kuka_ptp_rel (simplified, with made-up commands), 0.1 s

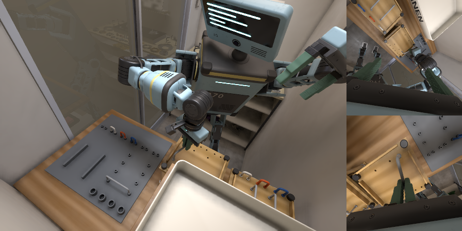R joints 134 43 -98 102 -73 94 -77, 485 -212 271, 0 0 -100, -71 -71 0, 6. L joints 150 4 -75 41 -58 108 -112, 498 9 582, 3 -43 -90, 23 -88 42, 110. Torso joints 443. Base. Camera 851 -291 780, -72 2 -70, -7 99 10

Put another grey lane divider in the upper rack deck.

R: PTP_REL {A1 -0.99, A2 -2.89, A3 0.60, A4 -2.41, A5 -0.37, A6 -0.32, A7 -3.56}
R: GRIP(0.0)
